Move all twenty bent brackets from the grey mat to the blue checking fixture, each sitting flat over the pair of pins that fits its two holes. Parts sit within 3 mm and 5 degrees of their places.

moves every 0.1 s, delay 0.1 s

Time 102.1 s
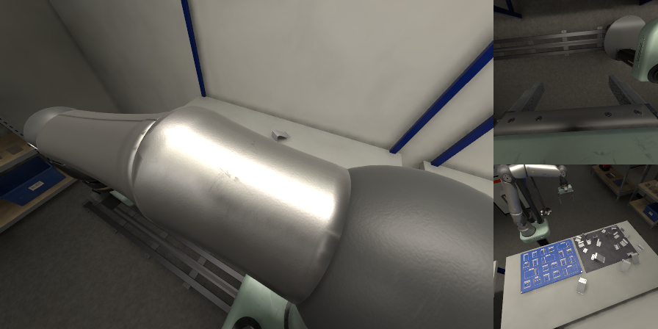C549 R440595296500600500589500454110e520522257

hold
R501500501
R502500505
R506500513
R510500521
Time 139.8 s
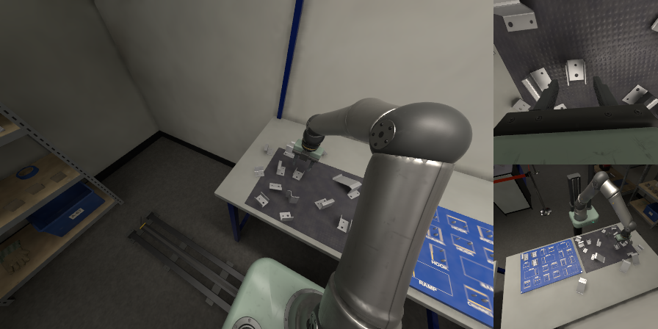C549 R564647373500600500584500446058e562537298

hold
R500510499
R500521499
R500526499
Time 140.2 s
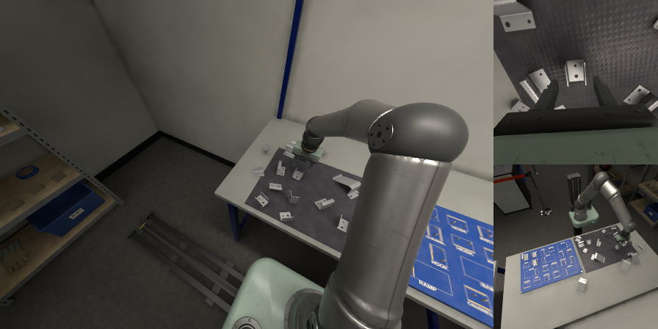C549 R564651373500600500584500445058e562539300

R500526499
R500522500
R500516500
R500508499
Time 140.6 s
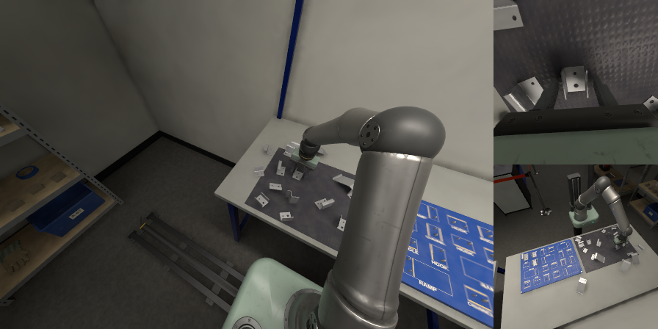C549 R564661373500600500584500446058e562543304

hold
hold
R500500500500500500470
hold
hold
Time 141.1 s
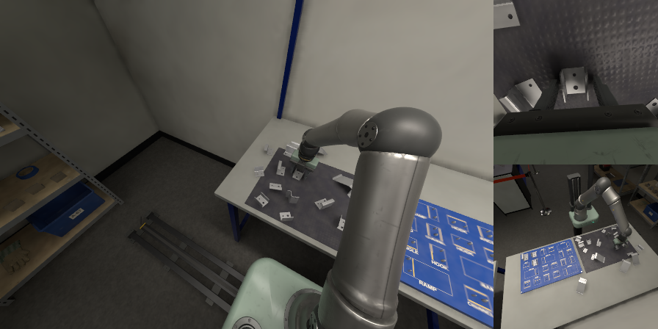C549 R564661373500600500584500446040e562543304

hold
hold
hold
R502487499
R507474496
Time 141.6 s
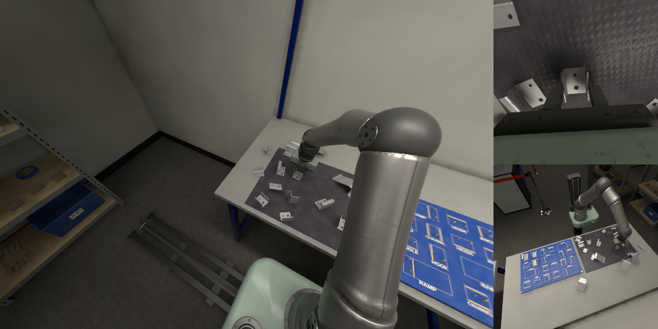C549 R564659372500600500584500446039e562542303

R521468488500499500500
R535469479
R545474473500499501500
R550482470
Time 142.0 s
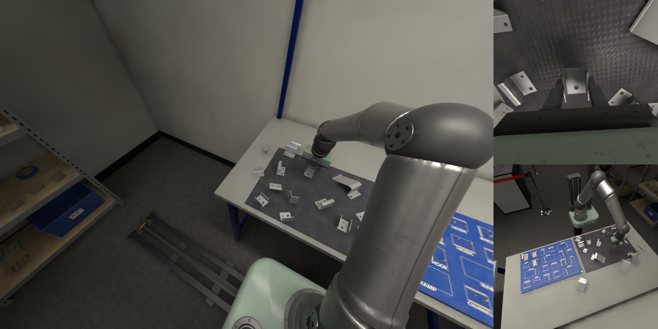C549 R579646364500600501585500447039e567534292

R552489470500499500500
R552492469
R553495468499499500500
R554497469
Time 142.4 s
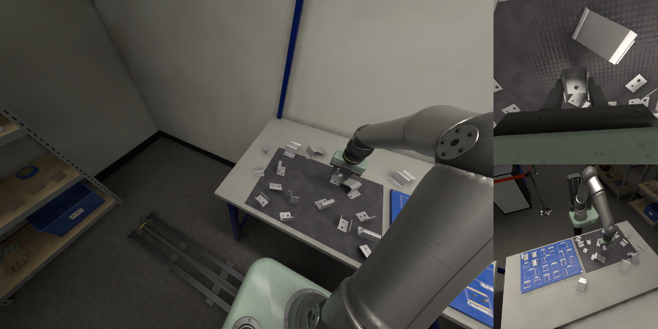C549 R602642351500600500585501448039e575531282

R554499469500499500500
R553500469500498499500
R553500469
R553500469500499500500
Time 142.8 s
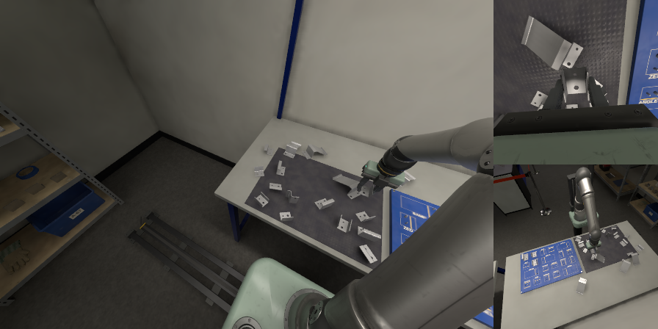C549 R624642339500600500587500450039e581531278

R553501468500499500500e525507487
R553502468
R553502468500499500500
R553503469
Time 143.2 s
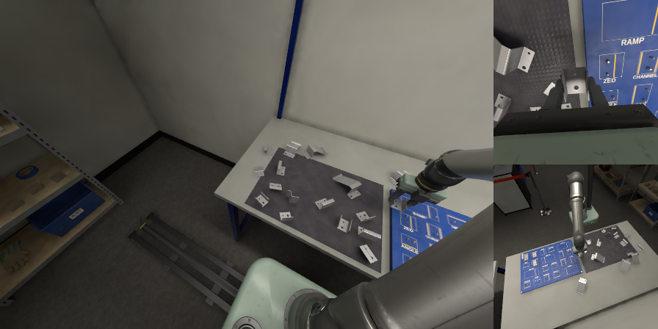C549 R651642323499600500587501451039e595535272

R553506469500499500500
R552508469
R547510472500499499500
R539513477
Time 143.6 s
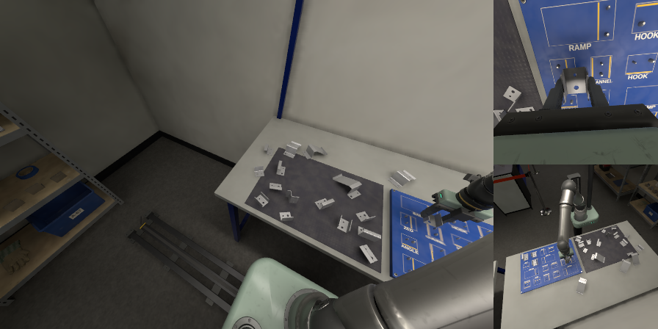C549 R674646310499600500588501453039e607542268

R525517486
R512517493
R504510498
hold
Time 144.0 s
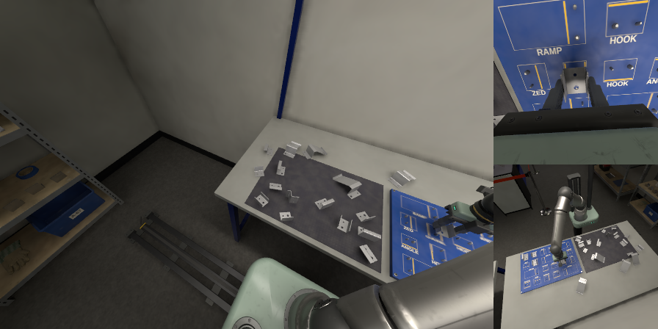C549 R681652306500600500588500453039e613547268

hold
hold
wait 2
R499505500
R499510500499500500500
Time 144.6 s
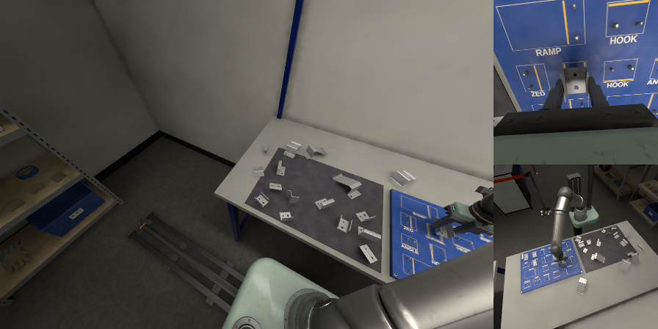C549 R681653306500600500588500453039e613547268

R500511500
R500509500
R500508500
R500506500
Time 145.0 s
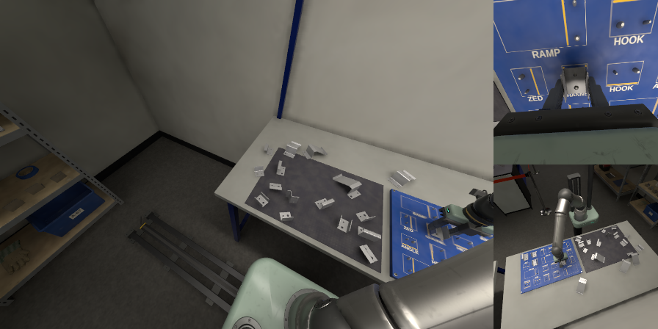C549 R681657306500600499588500453039e614549269

R500503500
hold
hold
R500500500500500500512
hold
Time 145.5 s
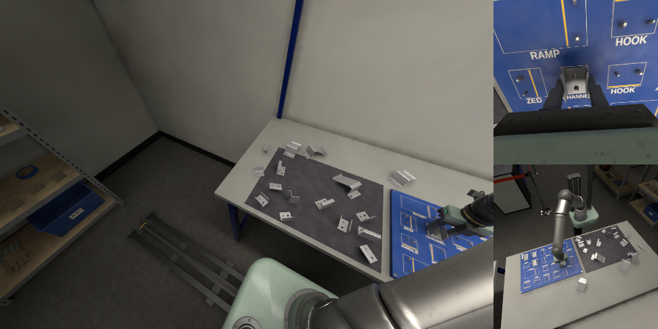C549 R681658306500600499588500453040e615550269

hold
hold
R500493500
R500481500
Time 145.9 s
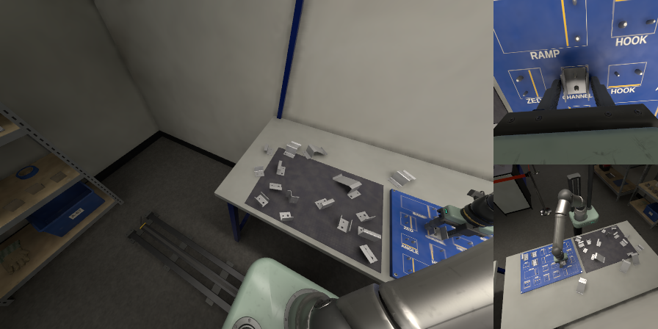C549 R681657306500600499588500453051e614549269

R495468505
R485461513
R473465524
R463478534
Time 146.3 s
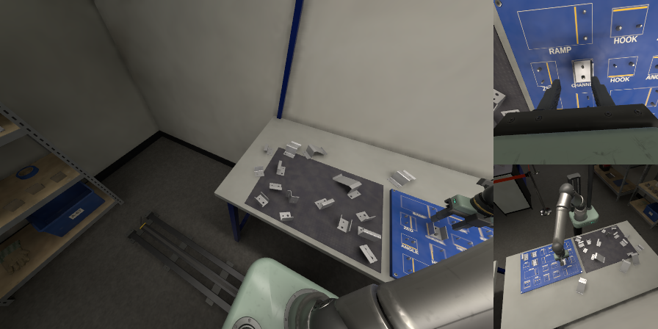C549 R674642312500600500588500453051e606541269

R457490540500501501525
R454496542
R454499542
R454501542499501501500
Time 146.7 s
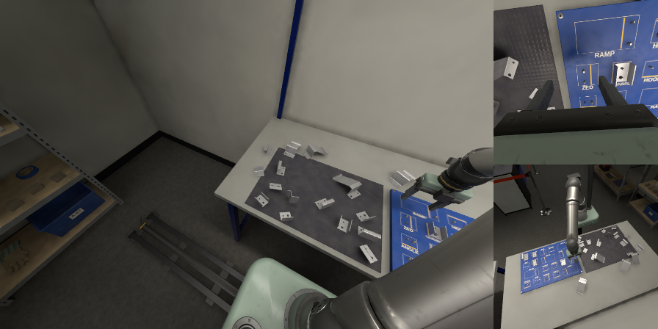C549 R654639330500600500588500452076e596537275

R454501542
R455502542
R455502542
R455502542500501500500
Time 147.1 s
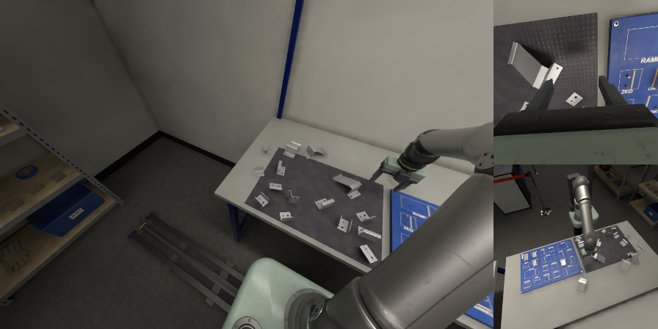C549 R633640348499600499587500451076e588537284

R454502541
R454502541
R455502542500501501500
R455502542499501501500e489512523
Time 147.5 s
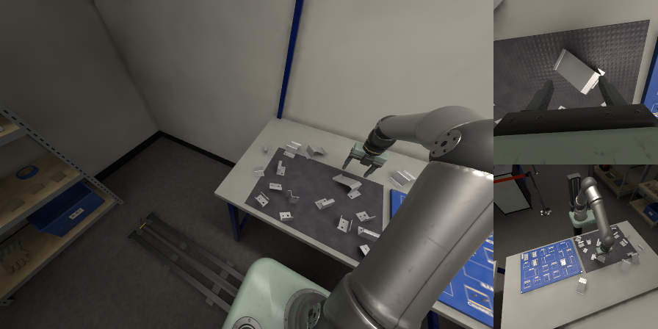C549 R612640367499600498586500450076e581540294

R454502542
R454502542
R454502542
R455503542500501500500
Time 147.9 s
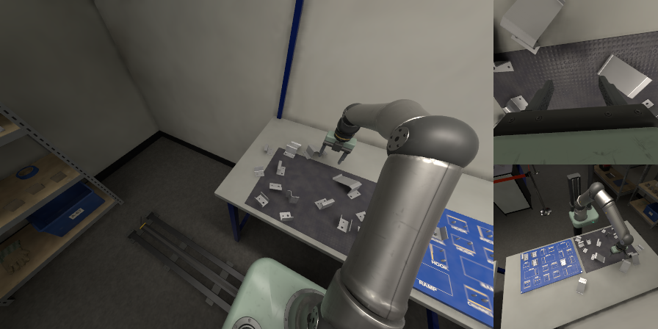C549 R591641385499600497586500449076e574548305

R455503541
R454503541
R457504539500501501500
R462505536
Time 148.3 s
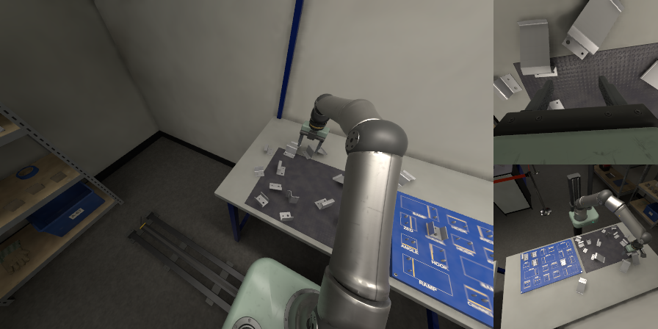C549 R571643403498600496585500448076e565560318

R470506528
R480508517
R491508509
hold
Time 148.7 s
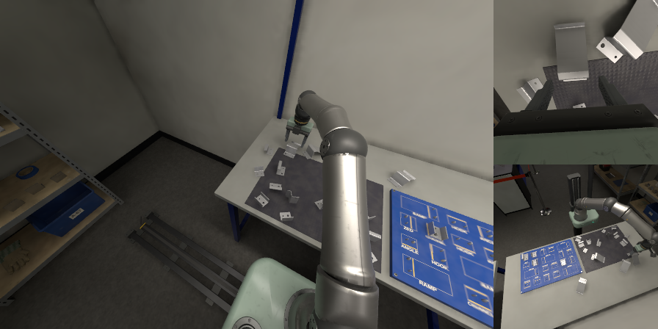C549 R561646412498600497585500448076e559570325

R499501500
hold
R500500500
R500507500
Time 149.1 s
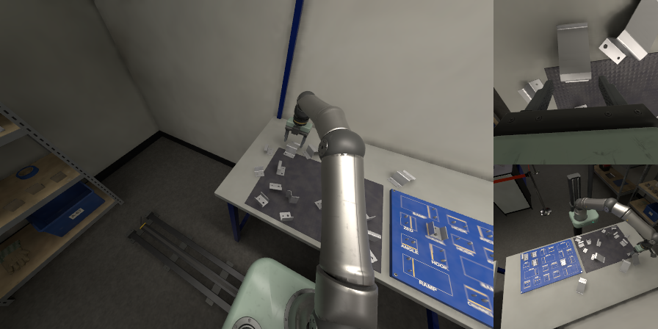C549 R561646412498600497585500448076e559570325

R500519500
R500525500
R500522500
R500514499
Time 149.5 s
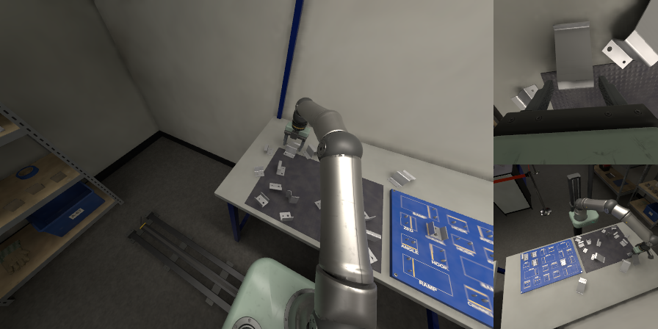C549 R561655412498600497585500448076e560573326

R500507499
R500501500
hold
R500500500500500500470
hold
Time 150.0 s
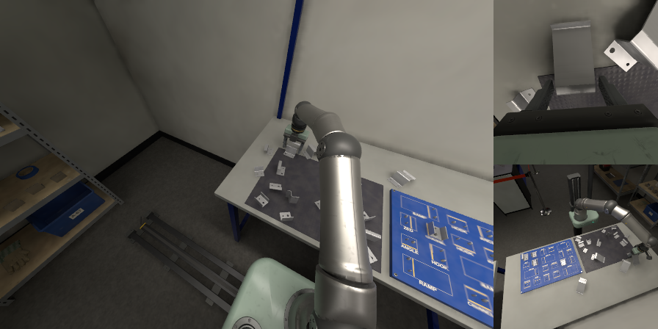C549 R561657412498600497585500448076e560574326

hold
hold
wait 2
R500486500
R503471498500498500500
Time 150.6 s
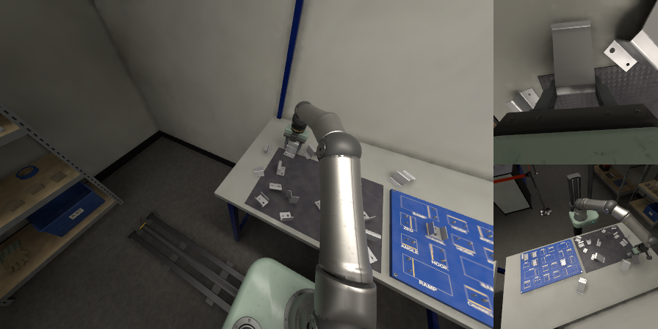C549 R561657411498600497585500448057e560573326

R517463489501493500500
R532463478501488500500
R543469470500486500500
R548480466500484500500
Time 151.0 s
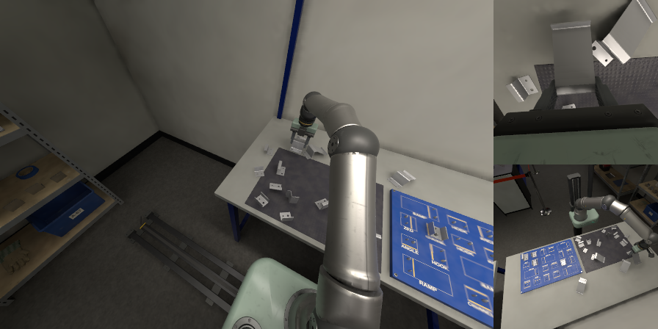C549 R571641405498600498591501460057e566559317

R552489464500482500500
R553493463500481500500
R553496464500480500500
R553498464500479500500
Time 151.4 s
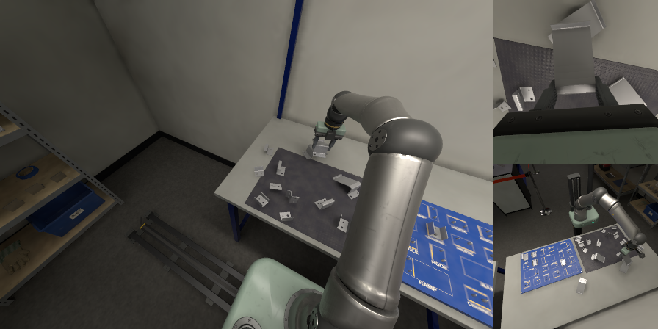C549 R594636389499600498599501487057e578549305

R553500464501479500500
R553501463501478500500e529493474
R553500464500478500500
R553500464500478500500
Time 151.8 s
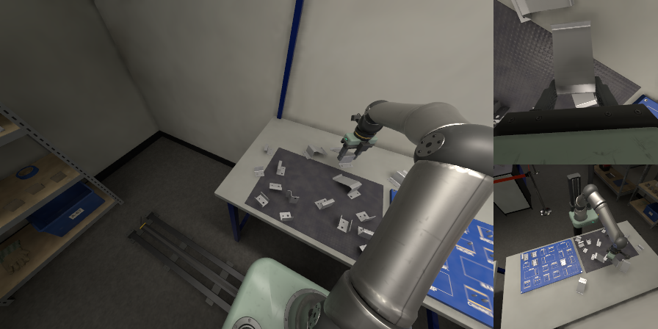C549 R618636373499600499598501521057e591545293

R552501464500478500500
R554501463500478500500
R553501464501478500500
R553502464501479499500
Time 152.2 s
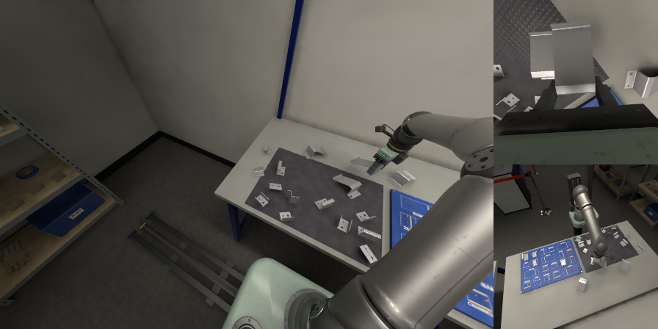C549 R640636359499600498587501549057e599546286

R553502463500480499500
R552504464500481500500
R553506464501482500500
R552507464501483500500
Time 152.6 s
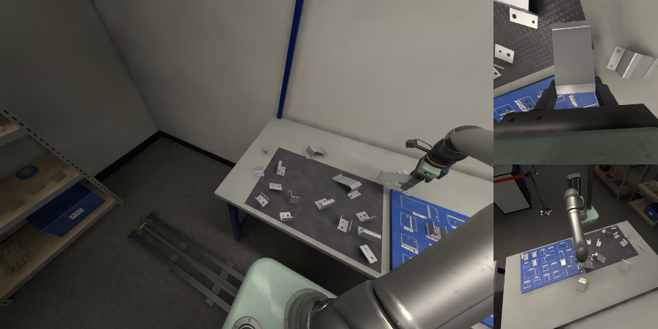C549 R664637343500600499568501573057e610549277

R547511468500486499500
R540515473500489499500
R526517482500493500500
R512517491500497500500
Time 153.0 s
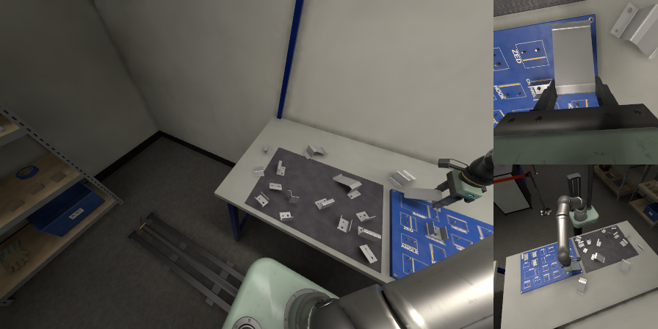C549 R686643328500600500549500587057e622560270

R504511497500499499500
hold
hold
hold
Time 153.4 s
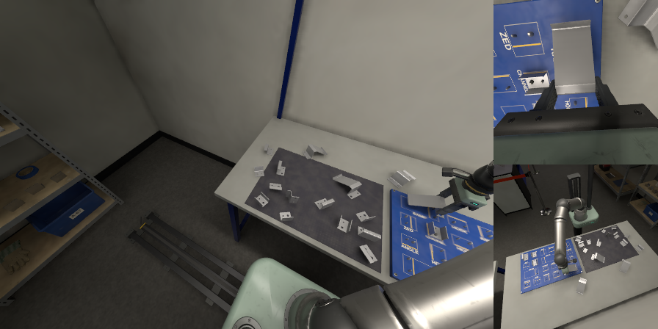C549 R688647327501600500547500588057e623561270

hold
hold
hold
R499500501
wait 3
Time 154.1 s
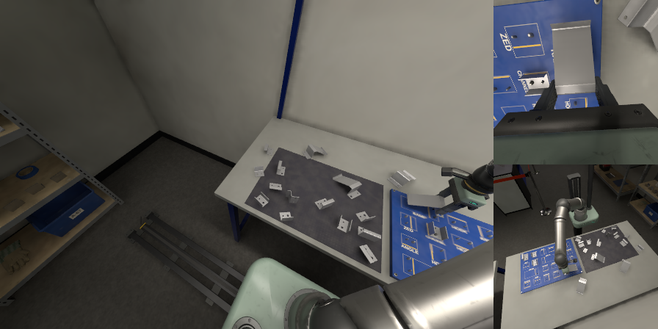C549 R688647327501600500547500588057e623561270

R501505499500499500500
R501511499
R501512500
R500509500
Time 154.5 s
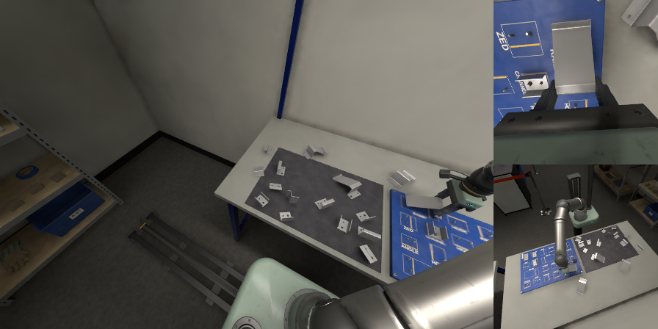C549 R688651327500600500547500588057e624562270

R500507500
R500506500
R500504500
hold
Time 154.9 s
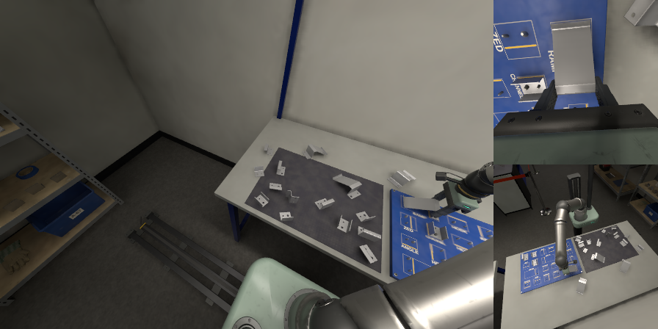C549 R688654327500600500547500588057e625563271

hold
R500499500500500500512
hold
hold
hold
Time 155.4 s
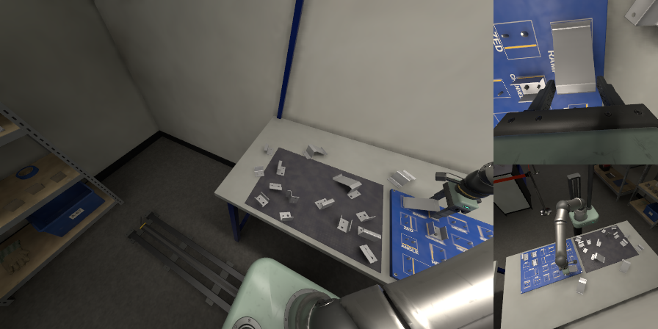C549 R688653327501600500547500588069e625563271

R500498500
R500486500
R497474501
R482469507500503500500
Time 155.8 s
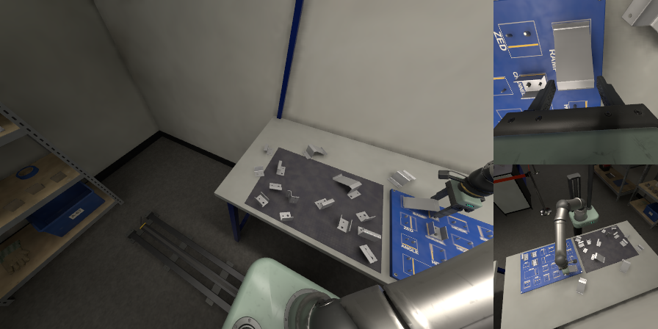C549 R688647327501600500547500588069e623560270

R464471514500507500500
R450481519500511500500
R443492521500513501465e473473504
R440498522500514501500e473477506
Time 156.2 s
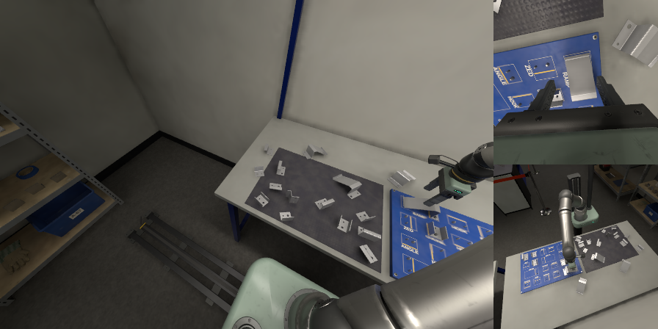C549 R667639335501600500560499580055e611547271

R439500523500516500500e472479509
R439502523500517500500e471482512
R440502523500517501500
R440502522500518501500
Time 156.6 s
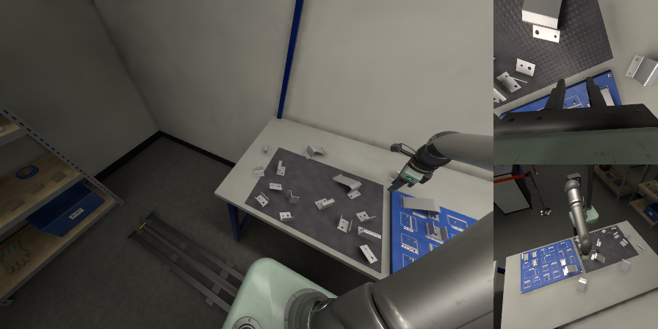C549 R640639344501600500578499562034e598538275

R439502523500519501500
R439502523500519500500
R440502523500519500500
R440502522500519501500
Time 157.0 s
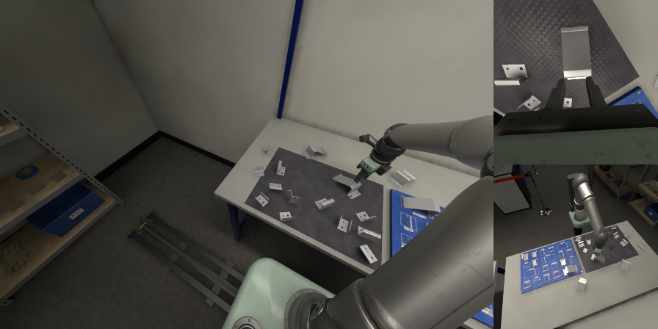C549 R612640354501600500593499537034e585534281

R440502523500519501500
R439502523500519501500
R439502523500518500500
R440502523500517500500
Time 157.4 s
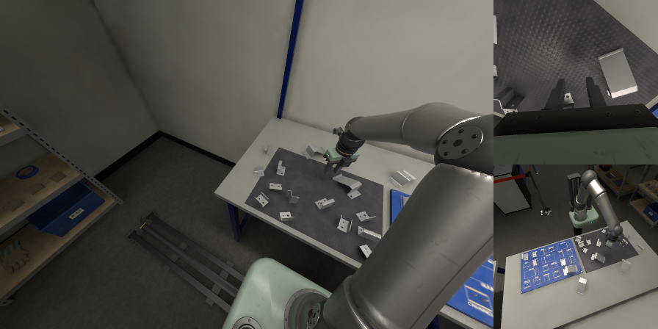C549 R585641364500600500600500509034e573534288

R439503523500517501500
R440504523500516501500
R441504523500514500500
R445504521500512500500
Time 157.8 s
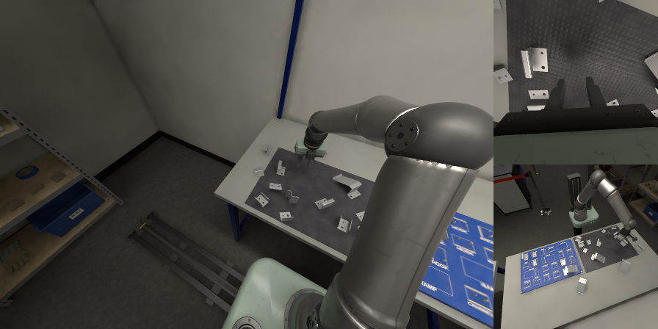C549 R561642373500600500599500487034e565536294

R452504518500510500500
R466507513500506500500
R480509507501503500500
R492507503
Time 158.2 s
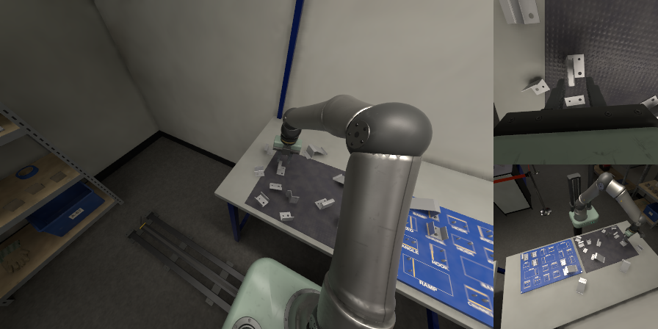C549 R542646379501600500596499474034e554540303

R498502501500500501500
hold
hold
R500512501
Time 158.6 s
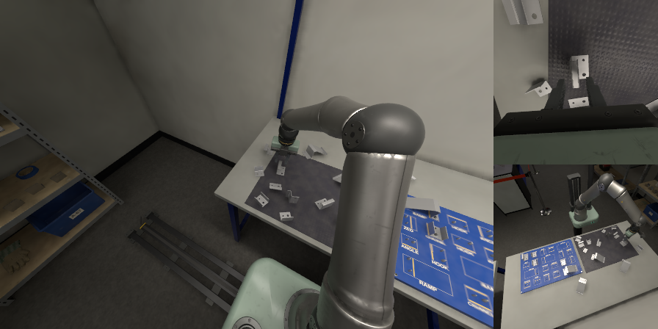C549 R541646380500600500596500474034e554541303

R500523502
R500525502
R500518501
R500510500
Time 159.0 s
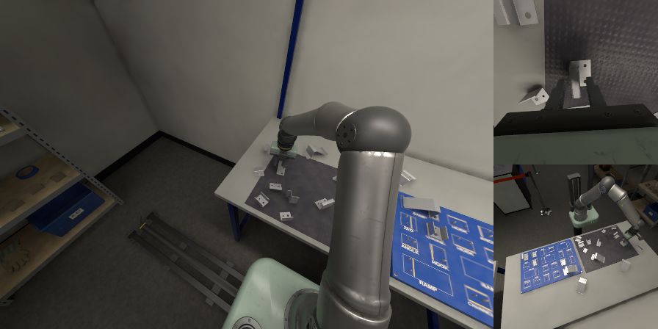C549 R541656381500600500596500474034e554545307

R500503500
hold
R500500500500501500473
hold
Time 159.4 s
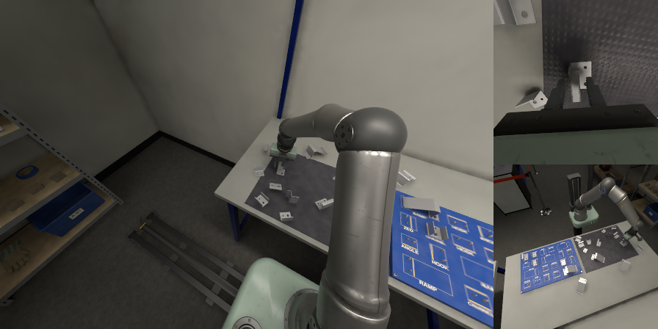C549 R541656380500600500596500473017e554545308

hold
hold
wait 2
R502487498
R507473495
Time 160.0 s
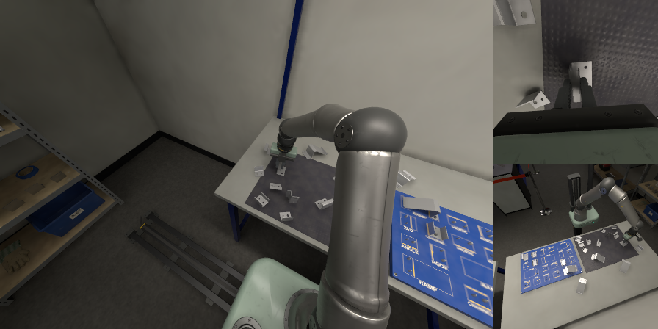C549 R542654380500600500596500473015e554544306

R521466484500501500500
R536468473500502500500
R545474466500502500500e519475464
R549482463499502500500
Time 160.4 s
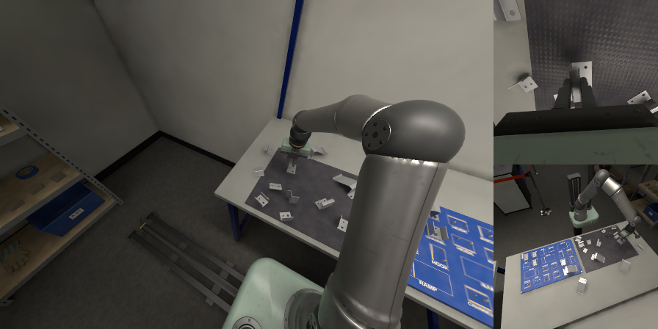C549 R556641370500600501596500471015e560534293

R551489462499502500500
R551493461500503500500
R552496461
R552497461499503500500
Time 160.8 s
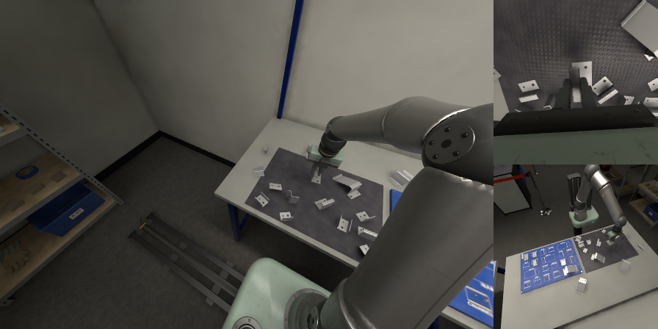C549 R579637353500600501595501468015e566527279

R552498461499503499500
R552500461500503499500
R552500462500503500500
R552500462499503500500
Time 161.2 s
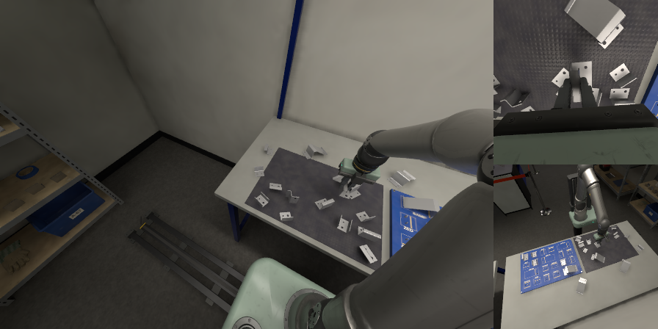C549 R603637336500600501593500463015e571524270

R551500461499503500500
R551500461500503500500
R552500461500503499500
R552501461500503499500
